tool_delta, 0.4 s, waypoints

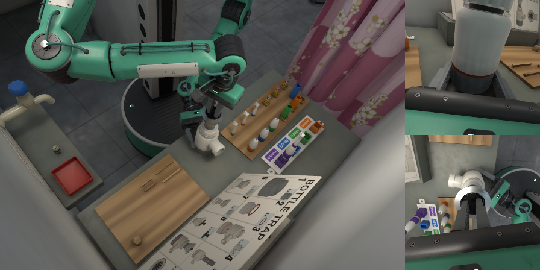R 110 671 470, -1 100 -1, -83 0 55, 13. L 107 875 474, 30 9 -95, -95 -1 -30, 71. Base. Camera 1696, 10 86 50, 99 -11 0

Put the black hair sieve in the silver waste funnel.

R500500501500500500515 L500500500500500500521 B500500500
